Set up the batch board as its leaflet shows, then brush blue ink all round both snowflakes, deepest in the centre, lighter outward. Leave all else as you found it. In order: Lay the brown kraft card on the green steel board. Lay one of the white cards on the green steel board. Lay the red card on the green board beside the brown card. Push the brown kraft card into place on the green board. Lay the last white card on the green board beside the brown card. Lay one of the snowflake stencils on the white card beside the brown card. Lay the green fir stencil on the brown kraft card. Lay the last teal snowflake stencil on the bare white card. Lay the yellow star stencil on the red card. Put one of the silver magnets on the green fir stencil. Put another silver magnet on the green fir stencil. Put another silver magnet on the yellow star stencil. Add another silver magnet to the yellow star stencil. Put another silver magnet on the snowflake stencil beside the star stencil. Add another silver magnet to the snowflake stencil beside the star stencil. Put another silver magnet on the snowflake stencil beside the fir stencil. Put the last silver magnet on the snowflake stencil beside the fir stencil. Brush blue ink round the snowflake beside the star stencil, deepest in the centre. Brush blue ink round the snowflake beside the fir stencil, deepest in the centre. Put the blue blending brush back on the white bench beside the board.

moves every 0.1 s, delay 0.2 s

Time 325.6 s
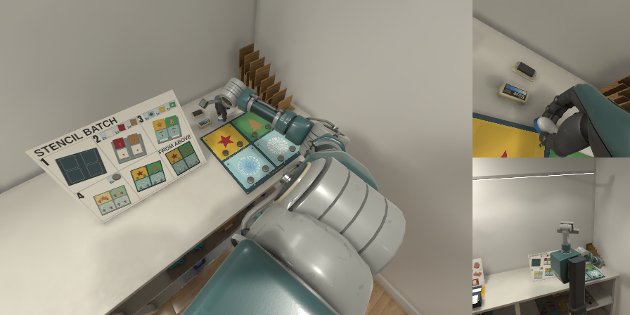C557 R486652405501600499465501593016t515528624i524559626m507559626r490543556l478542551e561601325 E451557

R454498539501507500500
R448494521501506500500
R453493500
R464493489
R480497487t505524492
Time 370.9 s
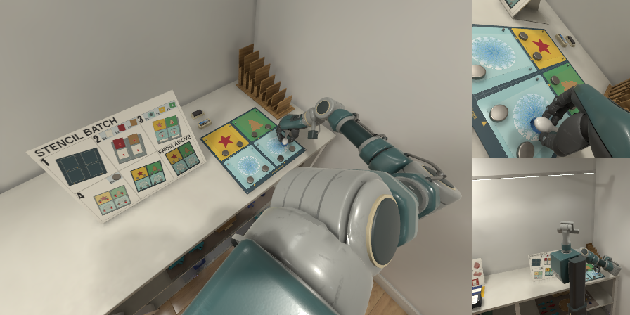C557 R555658375500600500412500547015t515528625i524558626m506556624r490543556l478542551e597593290 E451557

R500500501500484499500
R500500501500484499500
R500500501500484500500
R500499501500485500500
R500500501500485500500
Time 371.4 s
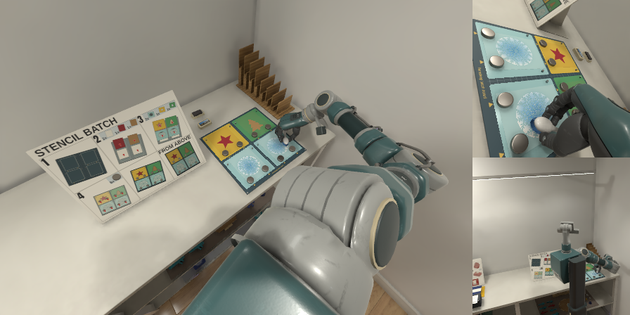C557 R555659376500600500402500518015t515528625i524558626m506556624r490543556l478542551e594592298 E451557

R500500501500484499500
R500500501500484500500
R500499501500484500500
R501499501499484500500
R501499501500484499500e490492520
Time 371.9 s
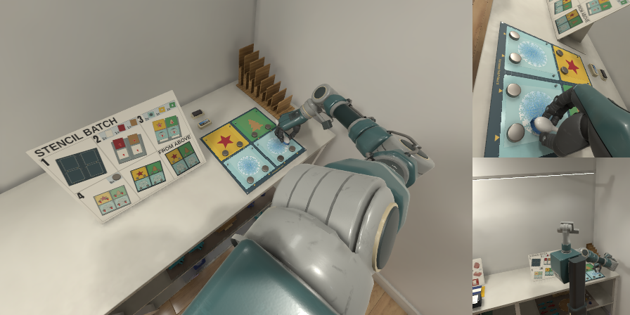C557 R555659377500600500400500490015t515528625i524558626m506556624r490543556l478542551e591591306 E451557

R500500500500486499500
R500503499500488500500
R500506500500492500500
R500510499
R499509498
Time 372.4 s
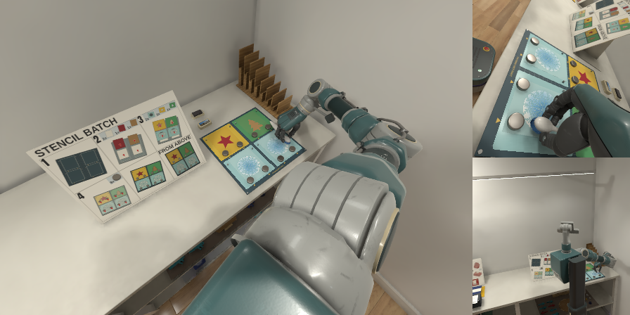C557 R556660378500600500406500465015t515528625i524558626m506556624r490543556l478542551e587588313 E451557

R499505498
hold
Rt505520494i497486494m500497498
Rt505518495m500498499
R500500498t505520494m500497498
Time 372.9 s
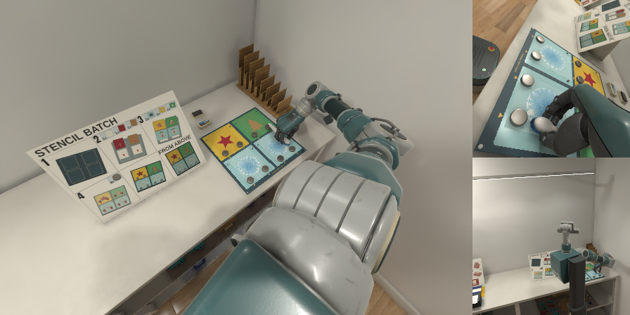C557 R556663378500600500407500462014t515528625i524558626m506556624r490543556l478542551e585590315 E451557

R500501493t505523493i497484494m499495498
R499501488t505521493i497485494m499496498
R497501485t505523493i496484494
R495501486t505525492i496483493m500495498
R494501487
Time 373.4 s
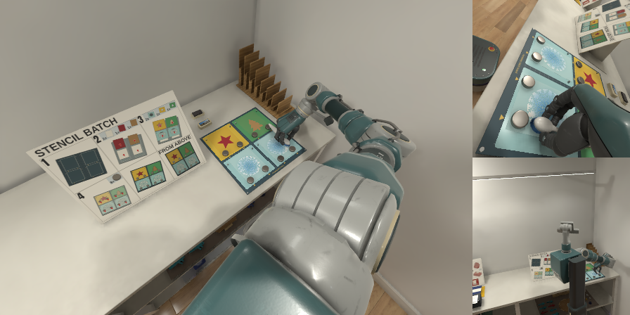C557 R556663376500600500407500462014t515528625i525558626m505556624r490543556l478542551e586590313 E451557

R495501488t506525492
R495501488
R495501489
R495501488e505499494
R496501489
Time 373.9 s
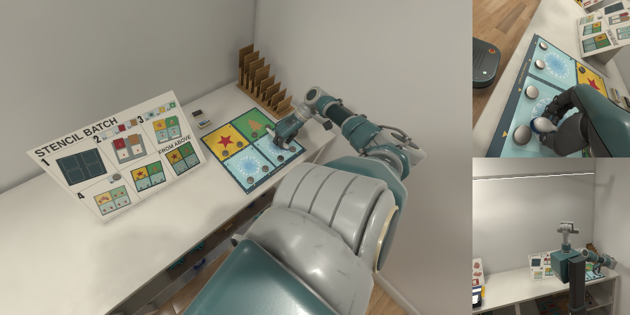C557 R553663371500600500407500463014t514528625i525558626m506556624r490543556l478542551e589590309 E451557

R499501496
R502501504t507522493i495485494m500496498
R504501508t507524492i495483493
R504501509t507525491m500495497
R504501509i497482492
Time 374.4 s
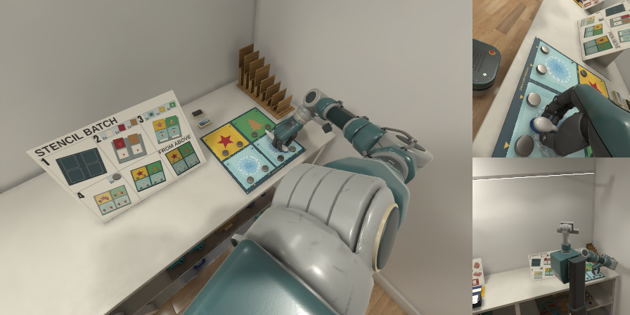C557 R552663369500600500407500463014t515528625i525558626m506556624r490543556l478542551e591590308 E451557

R504501509t504524492
R505501509
R506501510
R504501511
R501500510
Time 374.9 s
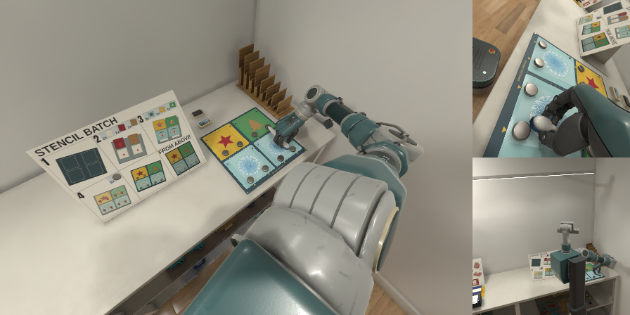C557 R554663374500600499407500463013t516529625i526559626m506556624r490543556l478542551e588590311 E451557

R500500502
R499501493
R497501487
R495500486
R495500487
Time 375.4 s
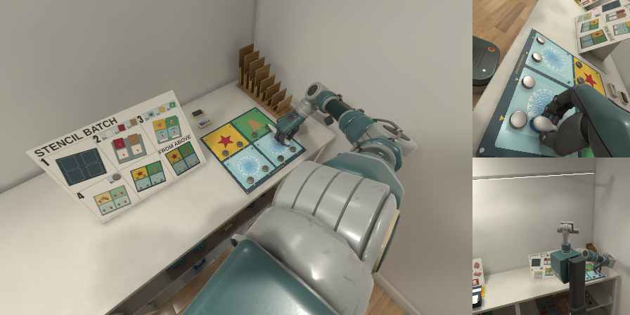C557 R555663376500600500407500462013t515529625i526558625m506556624r490543556l478542551e586589313 E451557

R495500489
R495501489t506521493i495483493m500496498
R495501489t506523493i495482493m500495498e504499496
R495500488t506524492i495482492
R496500489
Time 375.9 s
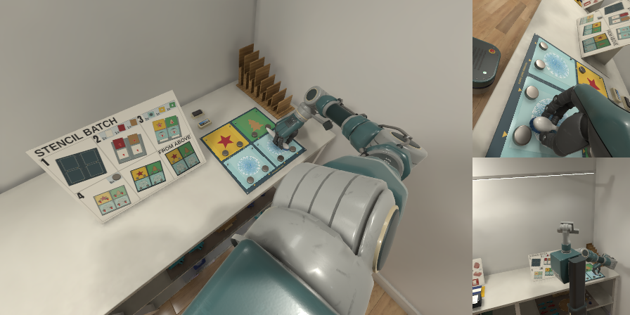C557 R553663372500600500407500463013t515529625i526558625m506556624r490543556l478542551e589590309 E451557

R497501492t507525491
hold
Rt507521493i495484493m499497498
Rt507523492i495483493m499496498
Rt507525492m499495498
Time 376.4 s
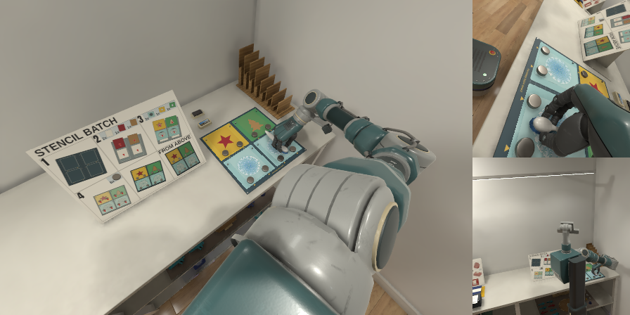C557 R552663368500600500407500463013t515528625i525557625m506556624r490543556l478542551e591589306 E451557

R499495499i496482492m500496498
R499485499
R500476500500503501500t505521493i496483493m500498499
R501471503500509501500t503517495i497486494m500501500
R503476506500517501500
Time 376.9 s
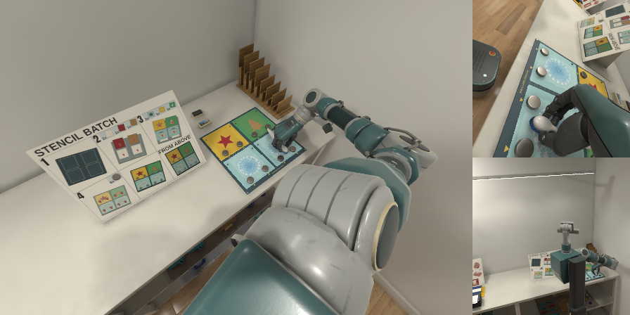C557 R552661367500600500407500463013t517528625i524558626m506555624r490543556l478542551e592589306 E451557

R505487509499523501500
R506497511499527502500t503518495i498484494m500498499e504505488
R506500512499529502500t503516495i498485494e504505487
R506500512500530501500t503517495i497484494
R506500512500529501500t503516495i496486494
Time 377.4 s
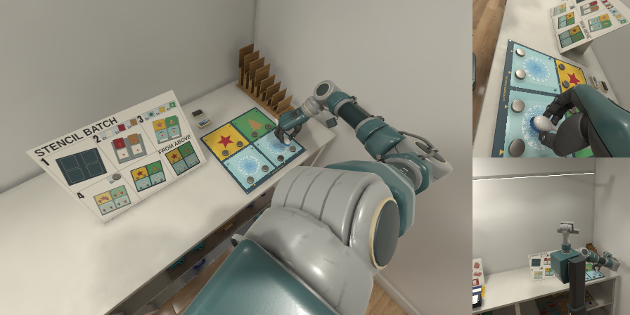C557 R553652371499600499401499487014t516529624i524559626m506556624r490543556l478542551e595588300 E451557

R506500511500529501500t504517495i496485494
R506500511500529502500t504516495
R506500512500529502500t504519495i497484494m500497499
R505500512500529501500t503516496i497485495m500498500e503500491
R505500512500529501500t503517495i497485494m500498499e504497492
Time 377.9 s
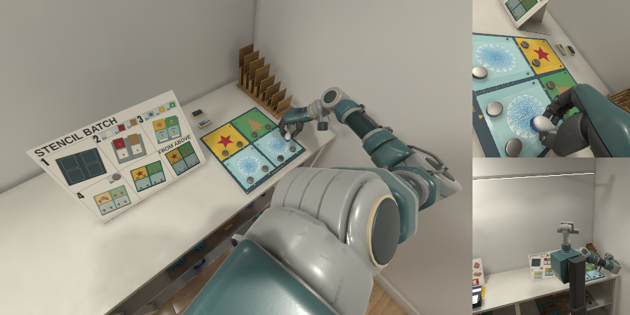C557 R557652377496600499407497538014t516529624i524559626m506556624r490543556l478542551e597591292 E451557

R505499511500529501500t504520493i497483493m500497498
R506500511500529502500t504523493i497482493m500496498
R505500512500529502500t504524492m500495498
R505500512499529502500t504517495i497486494m500498499
R505500512499529501500t504518494i497484493m500497498
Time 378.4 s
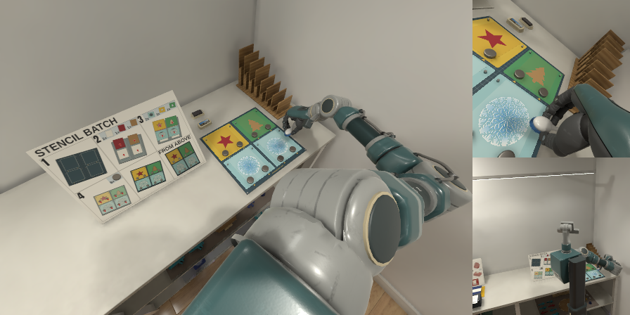C557 R560653384493600501441495581014t516529624i524558626m506556624r490543556l478542551e599591288 E451557

R506499512499530501500t504516495i497485494m500498499
R506499511500530501500t503519495m500497499
R505499512500530502500t504521493i497484493m499496498
R506500511500529502500t504524492i497482492m499495497
R506500512499529501500
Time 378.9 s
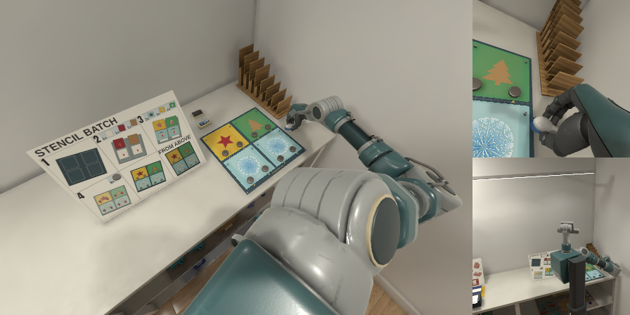C557 R564653391492600503489496599014t516528624i523559626m506556624r490543556l478542551e596596287 E451557

R506500512499529501500m500496498
R505499513499530501500
R506500512499530501500
R506500511500529501500e479510521
R506500511500529501500e479507523
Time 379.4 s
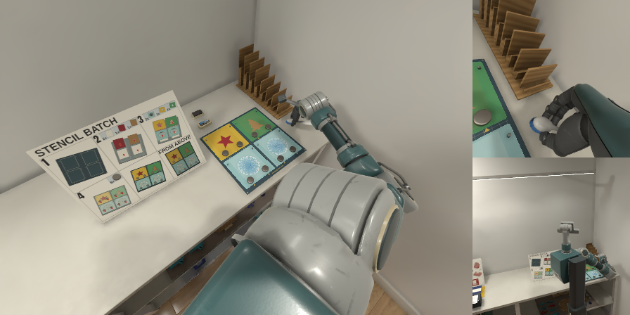C557 R566653397491599506534497594013t515529624i524558626m505556624r490543556l478542551e586607291 E451557

R506500511499529501500t505520494i497484494m500497499e478506525
R506502511499528501500t505522493i496483493m500496498
R504510508499521501500t505523492m500495498
R502521504500512500500t504516495i497486494m500498499
R501527500
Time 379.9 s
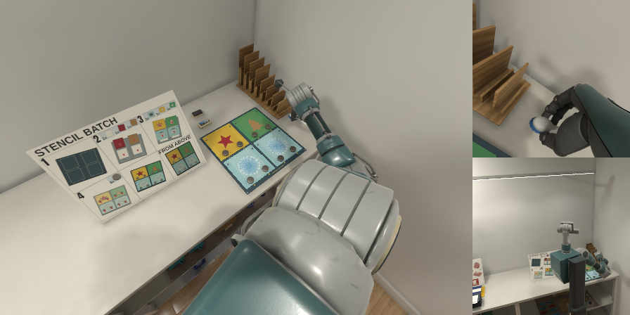C557 R570654403493599509579500562014t515529624i525558626m506556624r490543556l478542551e576611302 E451557

R500523499
R500514499i496487495
Ri496487495
hold
hold
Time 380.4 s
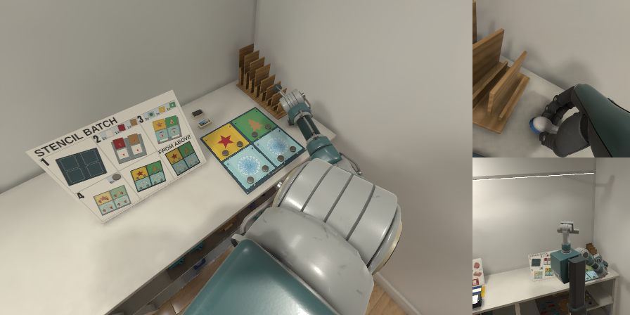C557 R571664405494599509585500553014t515528624i525558625m506556624r490543556l478542551e570614304 E451557

hold
hold
hold
R501499498
hold
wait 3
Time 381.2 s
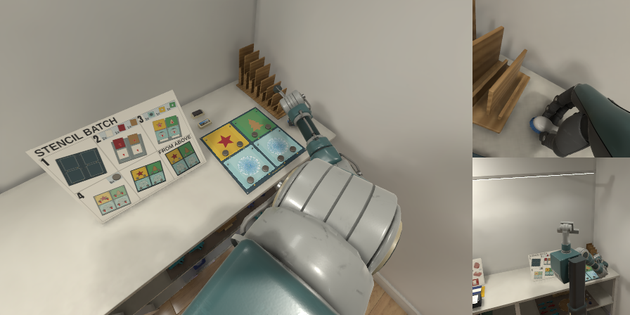C557 R571664404494599510585500553014t515528624i524559626m506556624r490543556l478542551e570614304 E451557

R500500499
hold
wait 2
R500500499
hold
hold
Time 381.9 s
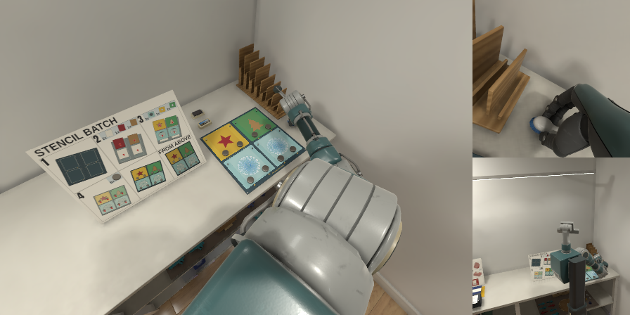C557 R571665405494599510585500553014t515528624i524559626m506556624r490543556l478542551e570614304 E451557

Rt503512497i498490496m500499499
Rt501504499i499496499m500499500
Rt500499500i500501500m500501500
Rt500499500i500501500
Rt500498500i500502500m500503500
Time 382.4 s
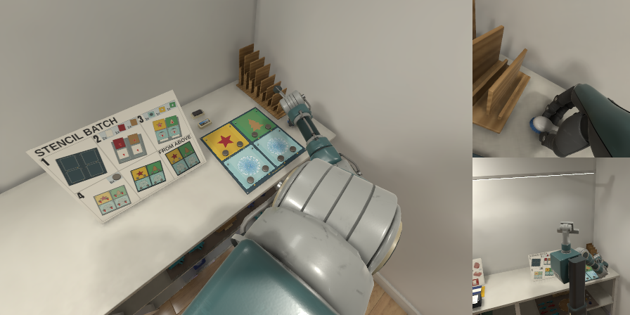C557 R571665405494599510585500553015t515528624i524559626m506556624r490543556l478542551e570614304 E451557

Rt500498500i500502500m500503500
Rt500495500i500507500m500508501r500499501l500499501
Rt500491500i500513500m500514501r500500503l501498503
Ri500512500m500514501r500499504l501498505
Rt500496500m500511501r500497505
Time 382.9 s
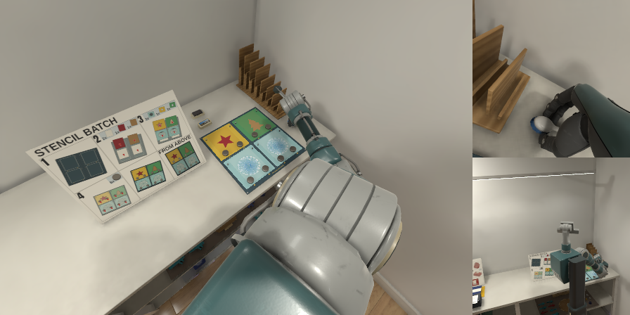C557 R571665405494599509585500553026t515523624i524565626m506562624r490543557l478541552e570614304 E451557

Rm500508500r500498505
R500500499t500501500r500499504l500500502
R500498499m501504500r500501503
R499487499r500500502l500500502
R499475499m500500501r500500502
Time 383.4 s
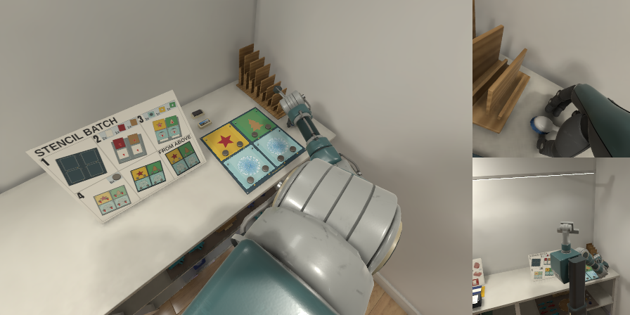C557 R571665405494599510585500553043t515518624i524575626m506577625r490540564l478539557e570614304 E451557

R500464499m500497500l501500502e509490505
R500459498e510488506
R500453498m500498500e510487508
R499451498e508487510
R499457499
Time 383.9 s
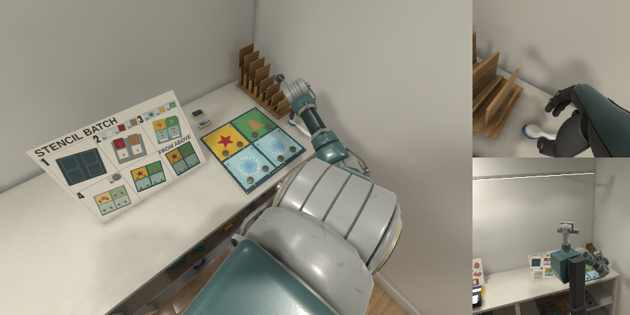C557 R571650405494599510585500553042t515518624i524575626m507576625r490541566l479539559e573611305 E451557

R500468499
R500483499
hold
hold
hold
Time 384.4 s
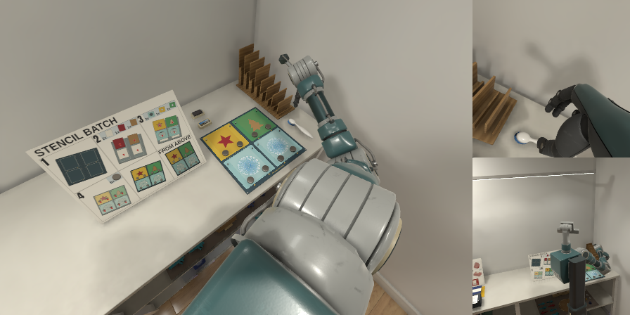C557 R571634405494599510585500553042t515518624i524575626m506575625r490541566l479539559e576606308 E451557

hold
hold
hold
hold
hold
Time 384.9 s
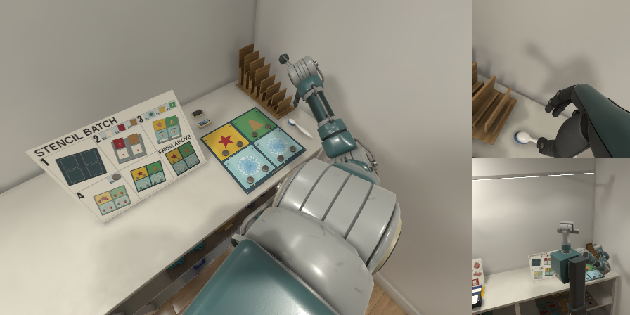C557 R571634405494599510585500553042t515518624i524575626m506575625r490541566l479539559e576606308 E451557

hold
hold
hold
hold
hold
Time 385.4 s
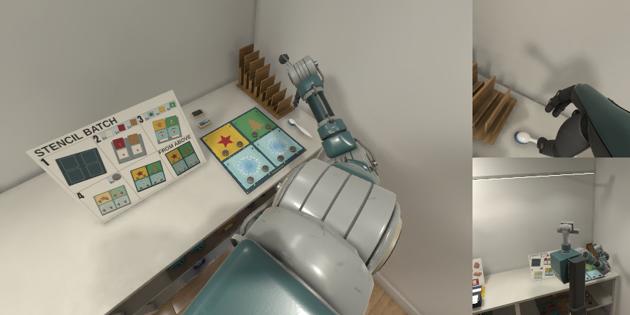C557 R571634405494599510585500553042t515518624i524575626m506575625r490541566l479539559e576606308 E451557

done
